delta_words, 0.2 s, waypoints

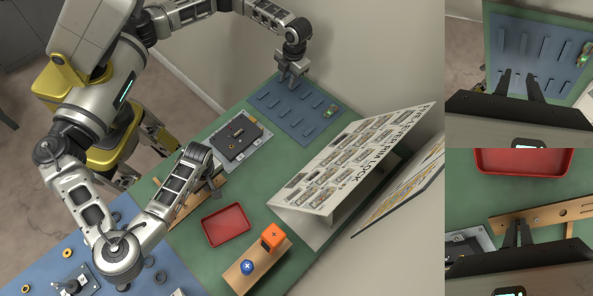R -100 874 336, 0 100 0, -74 0 -67, 8. L 173 816 692, -1 100 1, 62 2 -78, 32. Base. Camera 896, -5 88 47, 100 6 0

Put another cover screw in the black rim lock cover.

R right 1 up 19 away 2 close 2 L right 0 B500500500
